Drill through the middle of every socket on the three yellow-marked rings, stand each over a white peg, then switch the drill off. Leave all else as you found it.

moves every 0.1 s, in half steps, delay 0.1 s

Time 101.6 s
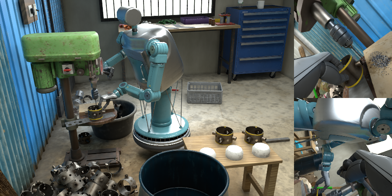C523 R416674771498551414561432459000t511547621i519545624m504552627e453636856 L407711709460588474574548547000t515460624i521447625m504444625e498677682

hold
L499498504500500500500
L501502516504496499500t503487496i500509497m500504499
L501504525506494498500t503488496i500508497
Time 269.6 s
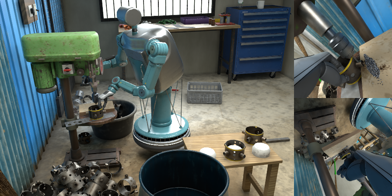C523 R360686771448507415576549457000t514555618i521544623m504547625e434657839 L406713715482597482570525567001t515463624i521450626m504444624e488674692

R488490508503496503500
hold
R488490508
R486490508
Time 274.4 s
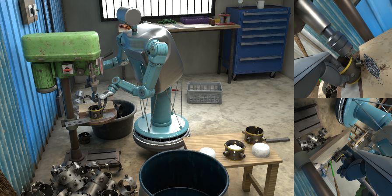C523 R372690771453522415588522457000t515554619i522547624m506546625e438654842 L406713715483597483570525567000t515463624i521450625m505445624e488674692

R638462506500496404500t502507497i497486493m500494496e549458537
R631442506500496404500t502506497i497487494 L502500499497502505500
R607432507499496415500 L506496500485516519500e505504463
R580434507498494430500t503505498i498487494 L510494497472530533500
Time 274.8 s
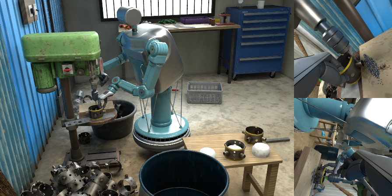C523 R399687771473544414585469457000t514554619i522546624m504547625e450647850 L406713715483597482570525567000t515463624i521450625m505445624e489674692

R550448508498494451500 L507490488477524528500
R530462508498496467500 L505488482489508514500
R515478508499496482500t503505498m501494497 L501484477
L501482468499496502500
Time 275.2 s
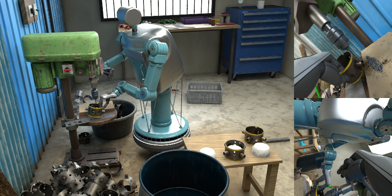C523 R415675771496551414562434458000t514554619i521547625m504547625e455639854 L407711712463589473573546551000t515463624i521451625m505445624e492675682

L502476445499490502500
L504472422500482500500
L503470399500474500500
L505470386499468502500e505494461
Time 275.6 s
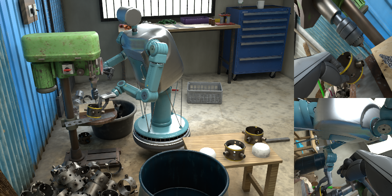C523 R416675771498551414561433458000t514553619i521547624m505547625e455639854 L407707700465589471569546556000t515463624i521451625m505445624e494675676

L508470381499464502500e504492459
L512470379499462502500t506478491i499507497e503492461
L518472380498464501500e507492462
L522472379498466501500e509490462
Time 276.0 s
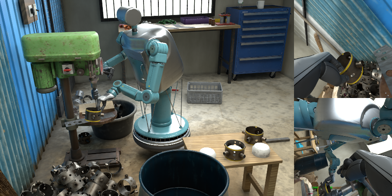C523 R416675771498551414561433459000t514553619i521547624m505547625e455639854 L409701675473589463552546572000t515463624i521451625m505445624e495674668

L531472382498466501500e515488460
L541472385496466501500e519488459
L551474391496468501500
L561474396499470502500e540496473
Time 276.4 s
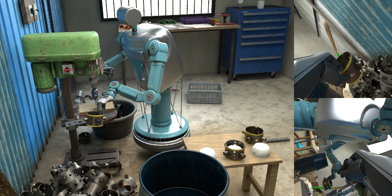C523 R416675771498551414561433459000t514553619i521547624m505547625e455639854 L415697652482589458536546581000t515463624i520451625m505446624e499671659

L574476405498472501500e555504494
L584478412498472501500e564508510
L596482423498474501500e570502504
Rt502504499 L603484431496476501500e576498508
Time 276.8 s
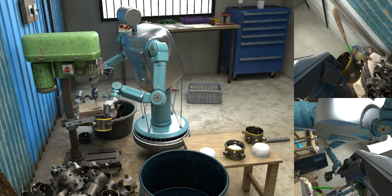C523 R416675771498551414561433459000t514553619i521547624m505547625e455639854 L432691628492589455515546588000t515463624i520451625m505446624e510672656

L609488440496478499500e581492507
L614490447498478499500e584484495
L617494452498478501500e587474490
L617494458498478501500e588466492
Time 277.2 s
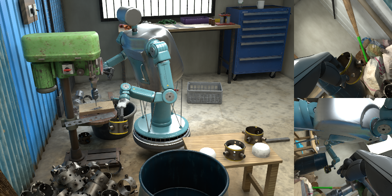C523 R416675771498551414561433459000t514553619i521547624m505547625e455639854 L455689614500589454500546589000t515463624i520451625m505446624e528670656

L620496462498478499500e587460497
L621498464498478499500e587458503
L621500465498478499500e582454509
L621500465498476501500t506477491i500506497e577450514
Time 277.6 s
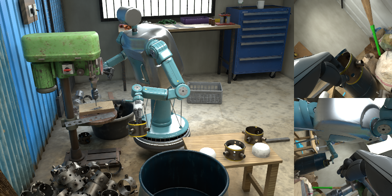C523 R416675771498551414561433459000t514553619i521547624m505547625e455639854 L481689605507589455486546588000t515463624i520451625m505446624e547661656

L621500465498476501500e569450521
L621502465498474499500e562456525
L621504464498474499500e552460528
L621504464498474499500e543464531
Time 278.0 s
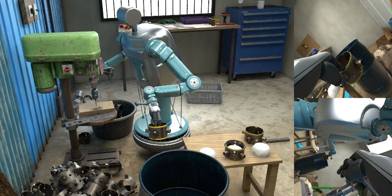C523 R416675771498551414561433459000t514553619i521547624m505547625e455639854 L507690597514589456471546584000t515463624i521451625m505446624e563651660

L622504461498472499500e534470529
L622506461499472498500e526476525
L619506460500472500500e518482520
L617504458498470501500e512488513
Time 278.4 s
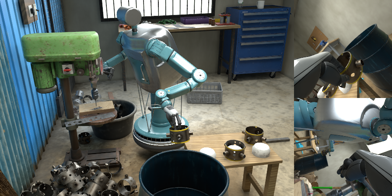C523 R416675771498551414561433459000t514553619i521547624m505547625e455639854 L533692589523589460455546577000t516463624i521451625m505446624e571644666

L607504461498472499500e505492503
L592504466498476499500
L566502476498484499500
L540502488499490498500
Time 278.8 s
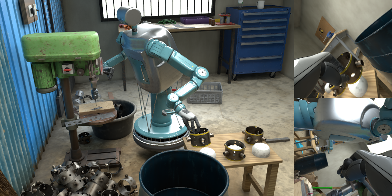C523 R416675771498551414561433459000t514553619i521547624m505547625e455639854 L556693580530589465441546566000t516463624i521450625m505446624e573641667

L517498495
hold
L500496500498500499500
L499498502
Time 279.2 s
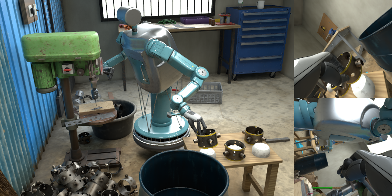C523 R416675771498551414561433459000t514553619i521547624m505547625e455639854 L562693579532589467438546564000t516463624i521450625m505446624e573641667

hold
hold
hold
hold
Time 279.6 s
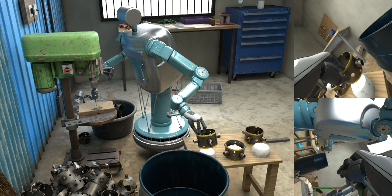C523 R416675771498551414561433459000t514553619i521547624m505547625e455639854 L561693579532589466438546563000t516463624i521450625m505446624e573642667

hold
hold
hold
hold
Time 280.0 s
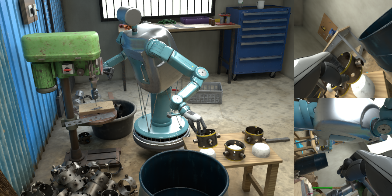C523 R416675771498551414561433459000t514553619i521547624m505547625e455639854 L561693579532589466438546563000t516463624i521450625m505446624e573642667

L502500499503494503500
L501506498509488508500
L503514497517480516500
L505522496523474522500e481508466
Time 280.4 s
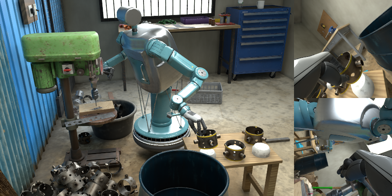C523 R416675771498551414561433459000t514553619i521547624m505547625e455639854 L562694579531590469435544562000t516463624i521450625m505446624e572643666

L503528497520478519500
L501530498512484513500
L502534499506492507500
L500536500
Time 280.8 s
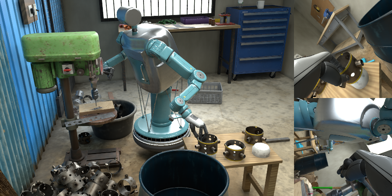C523 R416675771498551414561433459000t514553619i521547624m505547625e455639854 L562701578521597489420524555000t516463624i521450625m505446624e568645660

L501536502
L501532502
Rt501504499 L501526502
L500520500
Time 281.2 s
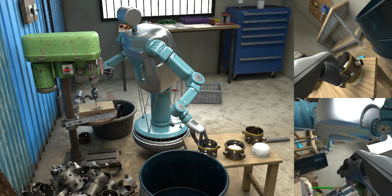C523 R416675771498551414561433459000t514553619i521547624m505547625e455639854 L562709578520597490419522555000t516462624i521450625m505446624e565648660

L500512500
L500506500
hold
hold
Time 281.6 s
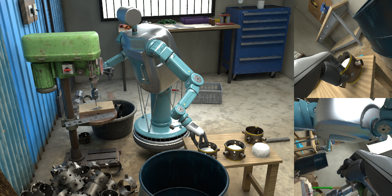C523 R416675771498551414561433459000t514553619i521547624m505547625e455639854 L562713578520597490420523555000t516462624i521450625m505446624e564649660

hold
hold
hold
hold
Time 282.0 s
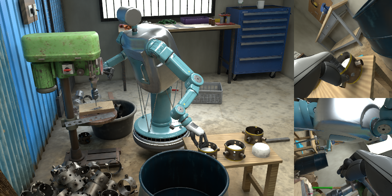C523 R416675771498551414561433459000t514553619i521547624m505547625e455639854 L562713578520597489420523555000t516462624i521450625m505446624e564649660

hold
hold
hold
L498502499500494500500
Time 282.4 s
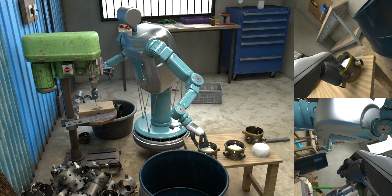C523 R416675771498551414561433459000t514553619i521547624m505547625e455639854 L562713578520597489420523555000t516462624i521450625m505446624e564650660

L495504497500486500500
L494506493501480502500
L493508490501476502500e470512469
L493510492501478502500e472508471
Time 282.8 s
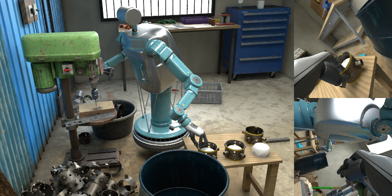C523 R416675771498551414561433459000t514553619i521547624m505547625e455639854 L562713578521597491415522548000t516462624i521450625m505446624e561651658

L494510493501484502500
hold
L498510499502498499500
L498510501
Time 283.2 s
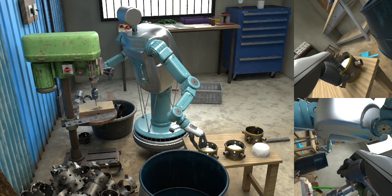C523 R416675771498551414561433459000t514553619i521547624m505547625e455639854 L561713576520598494410521537000t516462624i521450625m505446624e557652654

hold
hold
hold
hold
